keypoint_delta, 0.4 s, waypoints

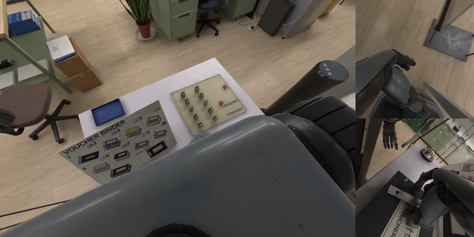R -15 740 44, -2 100 0, -86 -2 -51, 14, tips 17 25 107, 26 67 109, 6 44 75, -13 40 67. L -237 920 -321, -19 72 67, 25 -62 74, 96, tips 17 13 122, 29 -106 123, 6 -107 125, -18 -107 121. Base. Head -25 66. Camera 1502, 0 91 41, 100 0 0

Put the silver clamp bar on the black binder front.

R500501500495501496507501504t500504501i500493500m500500500r500499500 L500500500t500500500i500500500m500500500 B500500500
